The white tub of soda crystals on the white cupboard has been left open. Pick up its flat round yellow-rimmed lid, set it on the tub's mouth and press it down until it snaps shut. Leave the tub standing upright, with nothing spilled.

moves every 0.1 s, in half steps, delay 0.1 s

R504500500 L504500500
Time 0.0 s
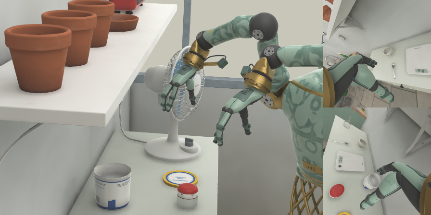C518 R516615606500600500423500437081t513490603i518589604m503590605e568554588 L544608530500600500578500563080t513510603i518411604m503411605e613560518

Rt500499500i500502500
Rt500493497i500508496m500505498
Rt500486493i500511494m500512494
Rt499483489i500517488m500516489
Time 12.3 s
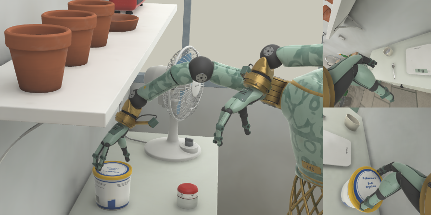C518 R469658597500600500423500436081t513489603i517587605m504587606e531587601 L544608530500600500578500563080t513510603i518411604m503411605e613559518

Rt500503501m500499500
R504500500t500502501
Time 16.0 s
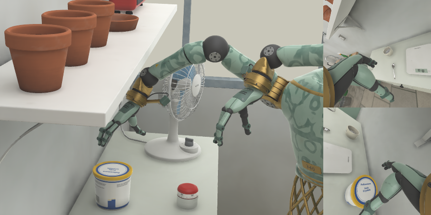C518 R476641595500600500422500437081t513469589i518610590m503610591e539572598 L544608530500600500578500563080t513510603i518411604m503411605e613559518

hold
hold
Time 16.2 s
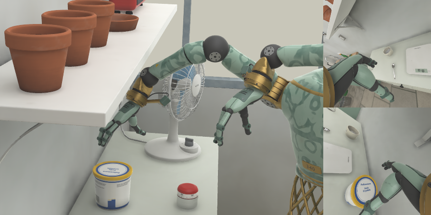C518 R476641595500600500422500437081t513469589i518610590m503610591e539572598 L544608530500600500578500563080t513510603i518411604m503411605e613559518

hold
hold
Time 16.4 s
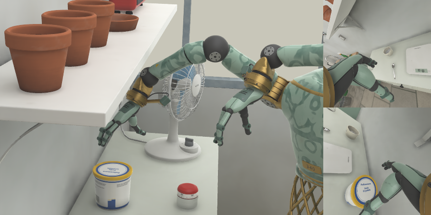C518 R476641595500600500422500437081t513469589i518610590m503610591e539572598 L544608530500600500577500563080t513510603i518411604m503411605e613559518

done
